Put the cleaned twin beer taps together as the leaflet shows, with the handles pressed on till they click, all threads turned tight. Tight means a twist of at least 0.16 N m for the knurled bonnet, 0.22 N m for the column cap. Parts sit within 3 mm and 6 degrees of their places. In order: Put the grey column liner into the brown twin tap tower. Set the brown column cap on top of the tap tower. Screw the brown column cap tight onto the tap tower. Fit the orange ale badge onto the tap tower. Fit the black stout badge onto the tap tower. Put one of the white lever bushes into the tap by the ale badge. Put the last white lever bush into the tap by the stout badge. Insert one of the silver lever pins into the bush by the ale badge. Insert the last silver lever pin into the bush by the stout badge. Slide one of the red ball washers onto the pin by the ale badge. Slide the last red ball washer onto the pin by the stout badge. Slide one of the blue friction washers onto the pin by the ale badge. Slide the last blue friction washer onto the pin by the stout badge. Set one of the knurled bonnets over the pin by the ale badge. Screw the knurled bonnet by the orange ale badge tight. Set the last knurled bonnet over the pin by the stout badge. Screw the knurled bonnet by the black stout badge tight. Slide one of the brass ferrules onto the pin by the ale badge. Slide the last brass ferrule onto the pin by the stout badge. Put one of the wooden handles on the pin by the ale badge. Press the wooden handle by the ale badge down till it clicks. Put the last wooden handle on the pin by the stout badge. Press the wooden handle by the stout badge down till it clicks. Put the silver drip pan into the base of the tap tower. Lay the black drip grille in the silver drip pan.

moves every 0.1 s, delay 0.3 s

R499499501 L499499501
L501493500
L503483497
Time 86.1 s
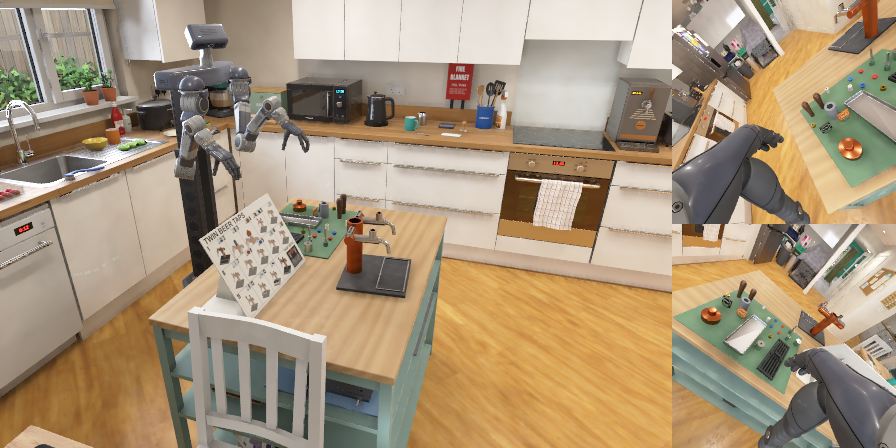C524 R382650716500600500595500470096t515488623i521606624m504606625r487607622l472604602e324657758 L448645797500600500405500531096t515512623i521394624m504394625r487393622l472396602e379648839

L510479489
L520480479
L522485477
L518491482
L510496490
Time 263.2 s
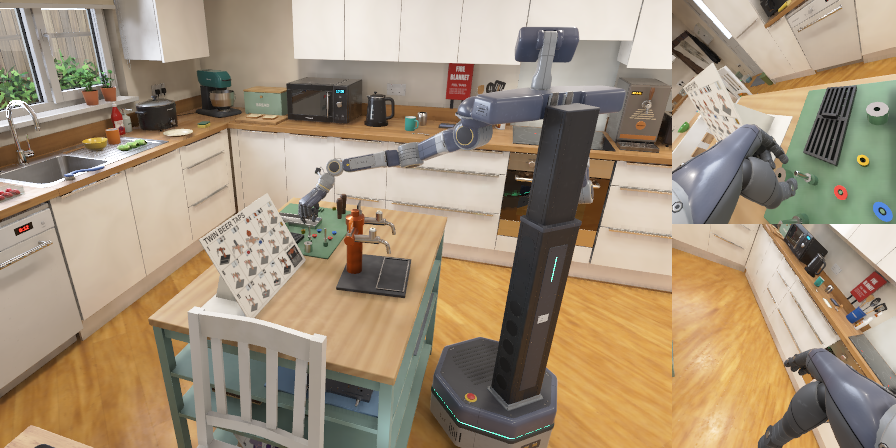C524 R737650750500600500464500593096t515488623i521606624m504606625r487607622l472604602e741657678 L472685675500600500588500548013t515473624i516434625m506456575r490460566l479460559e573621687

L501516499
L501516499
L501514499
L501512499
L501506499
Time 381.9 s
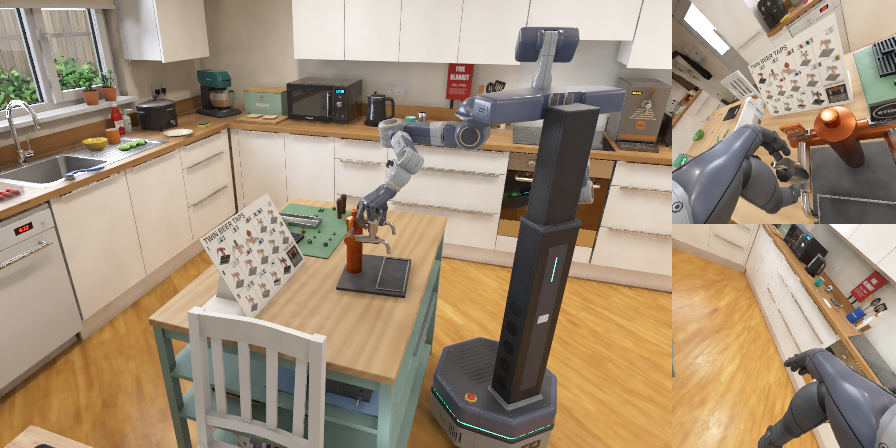C524 R737650750500600500464500593096t515488623i521606624m504606625r487607622l472604602e741657678 L530652596501600500597499526042t516481624i524424626m506425626r490459562l478460555e552596674

L501500499500480500500r500500502
L501500499500463500500r500500502l500500502e523486534
L501499499500459500500
Re500500501 L502499499500461500500r500501501e520469524
L501500499500464500500
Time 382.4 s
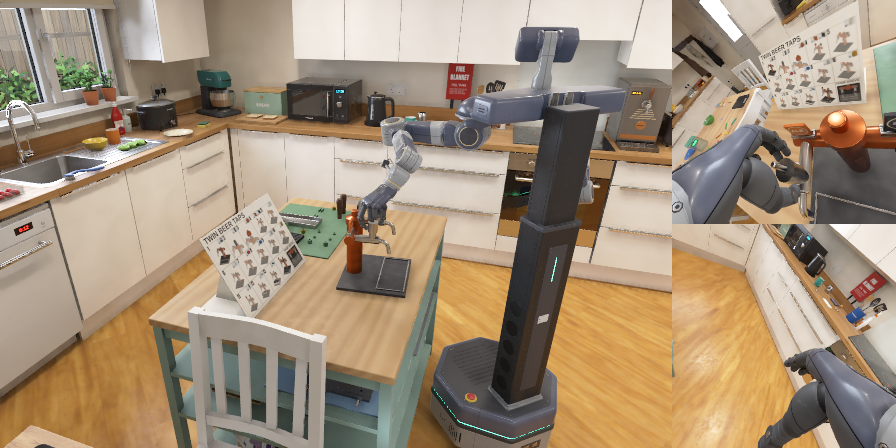C524 R737650749500600500464500593096t515488623i521606624m504606625r487607622l472604602e741657678 L530652596501600501585499553041t515481624i524425626m507425626r490459565l479461559e557593682

L500500499499467499500
L499499498499469499500
L499499499500468500500e507520508
L500499499500465500500e506543505
L501500499499462500500
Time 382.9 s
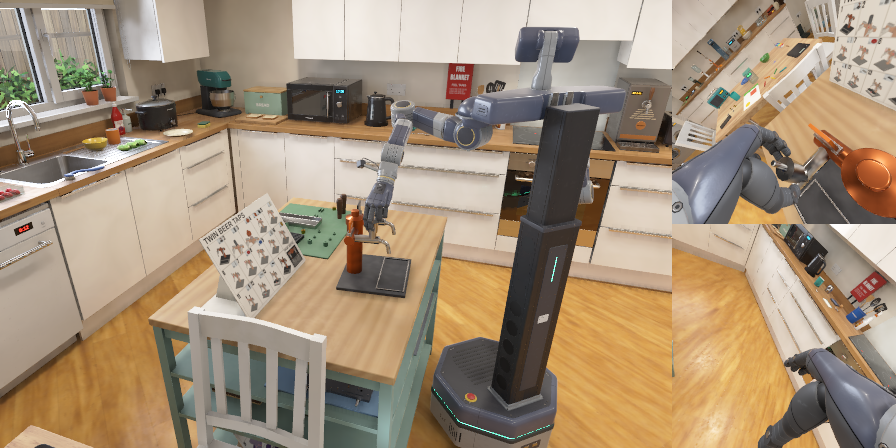C524 R737650749500600500464500593096t515488623i521606624m504606625r487607622l472604602e741657678 L531652596501600501534499594041t515481624i524425626m507425626r490460566l478461560e564582691

L502500498499459500500
L502500498500455500500
L501500498501453500500e477504475
L500500498500452500500
L500499499500452501500e472489465
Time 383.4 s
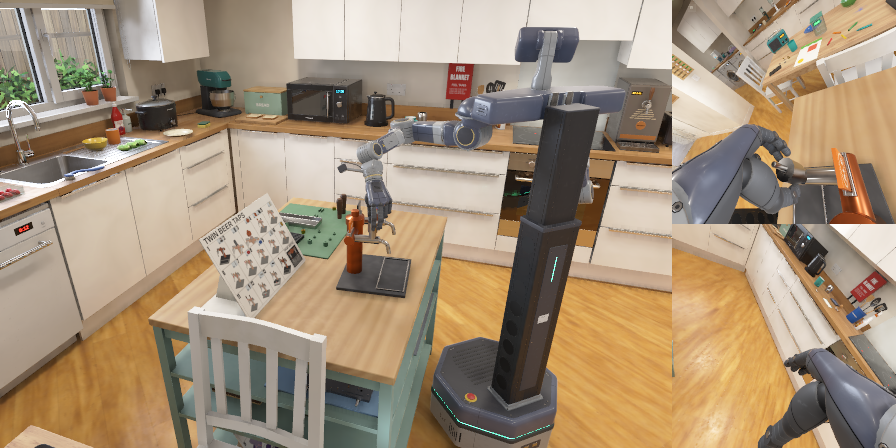C524 R737650750500600500464500593096t515488623i521606624m504606625r487607622l472604602e741657678 L531652596500600500461500592041t515481624i524425626m507425626r490460566l478461560e562599687

L501500500501453501500e473482463
L501500500501453501500
L501499499500454500500e480487460
L501499499501469500500
L501499499501488501500
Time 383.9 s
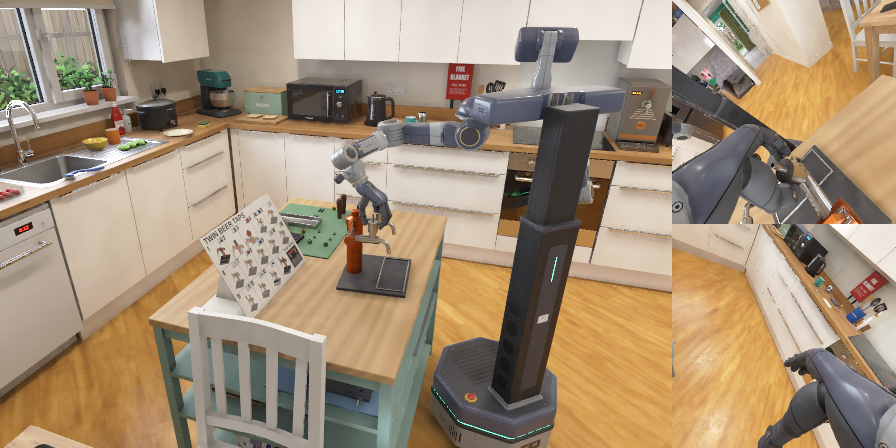C524 R737650750500600500464500593096t515488623i521606624m504606625r487607622l472604602e741657678 L531652596500600500403500526041t515481624i524425626m507425626r490460566l479461560e548595668

L501500500
hold
hold
hold
Lt500495500i500506500m500506500
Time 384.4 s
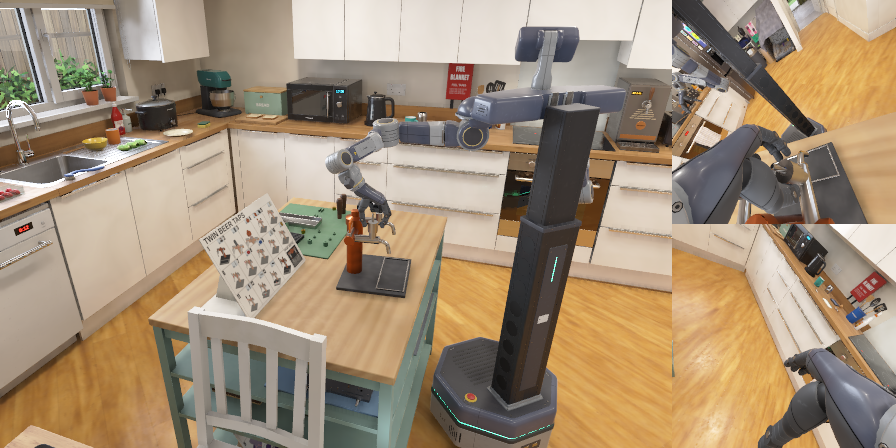C524 R737650750500600500464500593096t515488623i521606624m504606625r487607622l472604602e741657678 L531652596500600500400500498041t515481624i524425626m507425626r490460566l479461560e545592661

hold
Lt499495500i499507500m500506500
Lt499496500i499507500m500506500
Lt500501500i500507500m500506500
Lt500501500i500507500m500501500
